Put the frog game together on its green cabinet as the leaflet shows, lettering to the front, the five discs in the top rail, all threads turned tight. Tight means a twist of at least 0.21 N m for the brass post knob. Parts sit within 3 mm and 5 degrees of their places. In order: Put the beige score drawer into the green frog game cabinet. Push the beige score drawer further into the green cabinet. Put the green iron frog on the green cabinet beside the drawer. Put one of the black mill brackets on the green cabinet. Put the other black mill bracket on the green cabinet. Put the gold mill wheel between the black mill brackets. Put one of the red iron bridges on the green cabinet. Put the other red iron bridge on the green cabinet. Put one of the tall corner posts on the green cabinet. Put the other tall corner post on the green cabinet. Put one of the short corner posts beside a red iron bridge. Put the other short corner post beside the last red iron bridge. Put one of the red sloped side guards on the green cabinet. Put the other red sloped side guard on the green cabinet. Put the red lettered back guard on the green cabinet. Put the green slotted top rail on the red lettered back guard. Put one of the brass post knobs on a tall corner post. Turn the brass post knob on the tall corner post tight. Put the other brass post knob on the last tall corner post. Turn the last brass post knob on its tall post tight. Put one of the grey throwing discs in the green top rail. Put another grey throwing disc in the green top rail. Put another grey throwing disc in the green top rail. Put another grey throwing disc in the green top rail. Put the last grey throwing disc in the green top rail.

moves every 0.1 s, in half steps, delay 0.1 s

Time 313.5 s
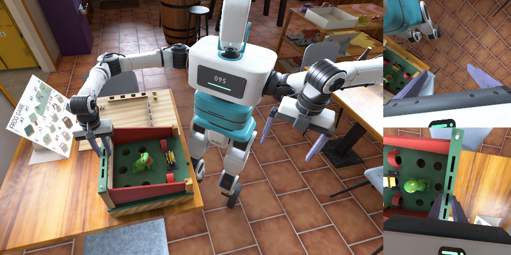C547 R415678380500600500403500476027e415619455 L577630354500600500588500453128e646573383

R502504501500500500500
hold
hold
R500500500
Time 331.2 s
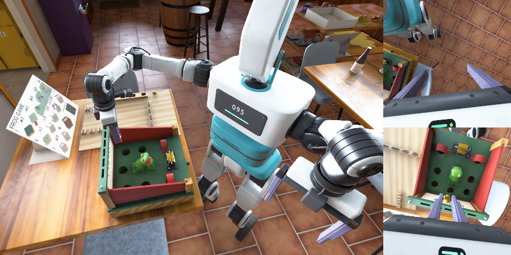C547 R428663384501600500539500408027e439614456 L567630301500600500572500430128e641574311

R489486395499468502500
R489490395499468502500
R488496394499466502500
R487502395497466501500
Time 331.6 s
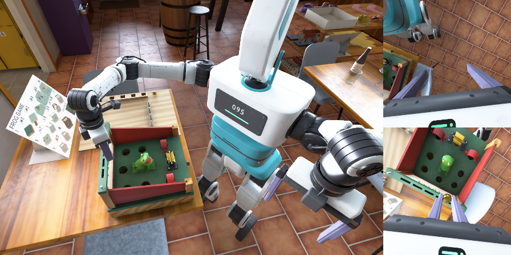C547 R426661360501600501561500421027e440611431 L567630301500600500572500430128e641574311

R488510401497468501500
R492522419499474502500
R492532442499482502500
R494530471
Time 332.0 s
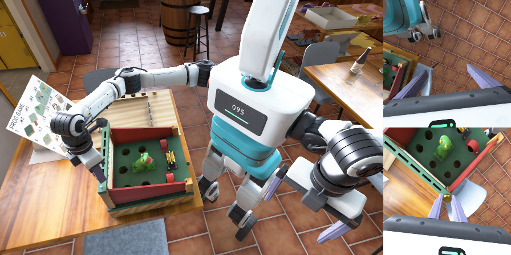C547 R424665342501600501576500435027e446612412 L567630301500600500572500430128e641574311

R495524493499498502500
R497514501
R499506502
R500502500
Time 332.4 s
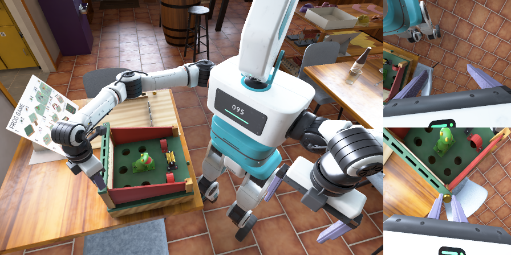C547 R424669341500600500577500436027e446613412 L567630301500600500572500430128e641574311

hold
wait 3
R500502500
R500504500
R498506499
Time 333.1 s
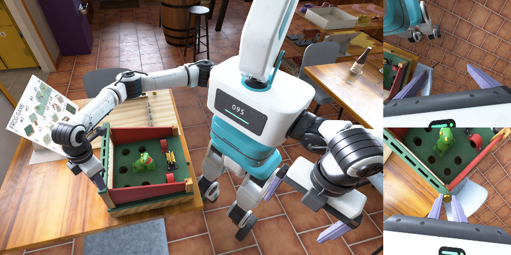C547 R424669341500600500577500436027e446614412 L567630301500600500572500430128e641574311

R500506500
R500508500
R500510500
R500512500
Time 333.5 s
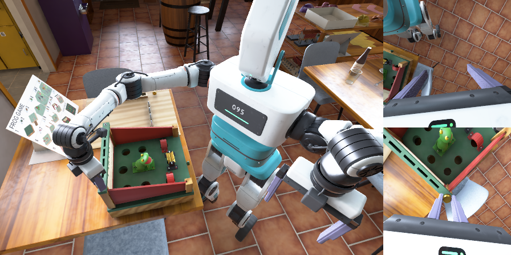C547 R424671341500600500576500436027e446614412 L567630301500600500572500430128e641574311

R500512500
R500508500
hold
hold
R500502500500542500500
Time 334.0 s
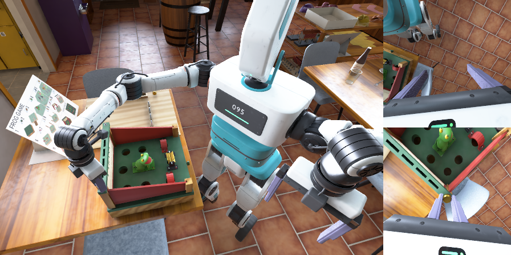C547 R424673341500600500576500436027e446615412 L567630301500600500572500430128e641574311

R500502500500586500500
R500502500500602500500
R500502500500602500500
R500502500500600500500
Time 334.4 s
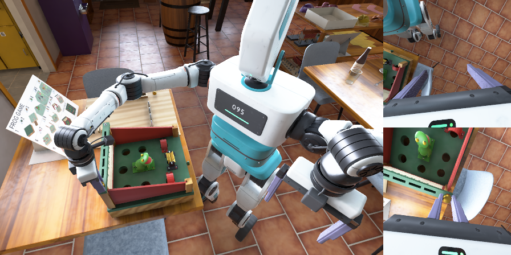C547 R424673341500600501525501403027e445615412 L567630301500600500572500430128e641574311

R500502500500600500500
R501502498500602500500
R501502498499602502500
R498502499499602502500
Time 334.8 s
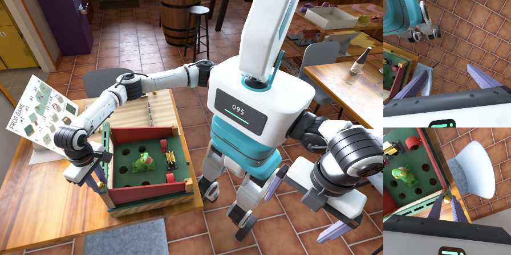C547 R424673341500600501450501414027e446616412 L567630301500600500572500430128e641574311

R498502499498602499500
R498502499497602501500
R498502499499602502500
R498502499500602500500
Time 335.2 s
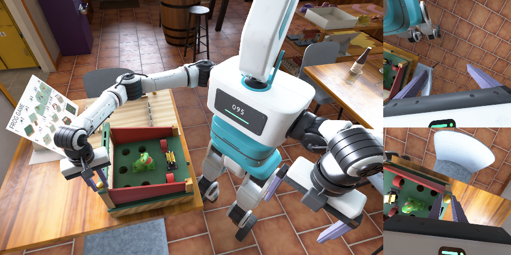C547 R424673341501600500403501474027e445616412 L567630301500600500572500430128e641574311

R498502499499600502500
R498502499501600503500
R498502499502602501500
R498502499500602500500
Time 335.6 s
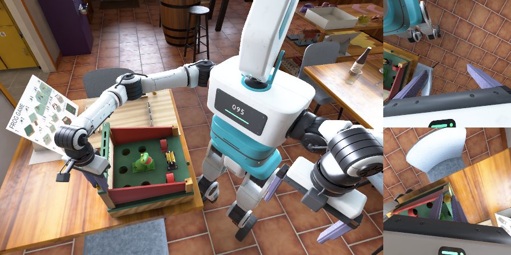C547 R424673341501600500413500550027e445616412 L567630301500600500572500430128e641574311

R500502500499602502500e497494505
R500500500500602500500
R498500499500602500500
R500500500500602500500
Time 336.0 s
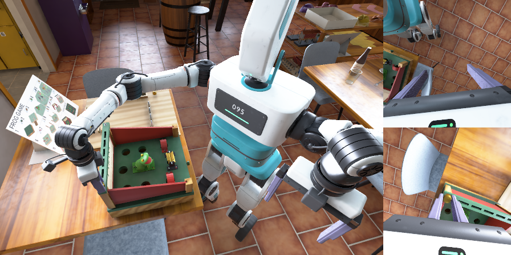C547 R424673341501600500474500596027e445616412 L567630301500600500572500430128e641574311

R500500500502600501500
R500500500500600500500
R500500500500602500500
R500500500500602500500
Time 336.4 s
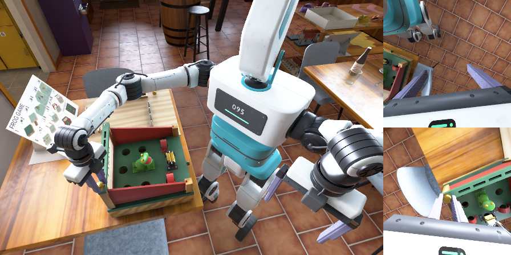C547 R424673341500600500549500587027e445616412 L567630301500600500572500430128e641574311

R500500500500602500500
R500500500500602500500
R498500499500596500510
R498500499500562500500
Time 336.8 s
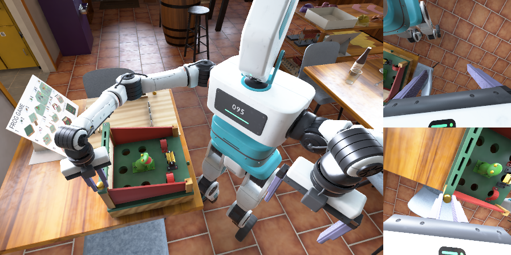C547 R424673341500600500596500528027e445616412 L567630301500600500572500430128e641574311

R501500498500526500500
R501500498499508502500
R500500500
R499500502500500500500
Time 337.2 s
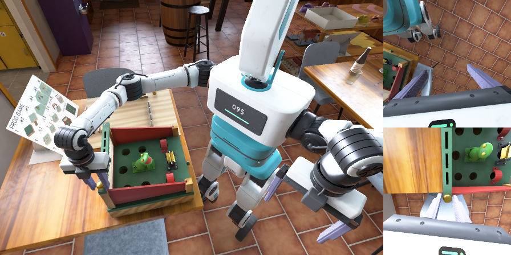C547 R424673341500600500600500507037e445616412 L567630301500600500572500430128e641574311

hold
hold
hold
R500500500500454500500
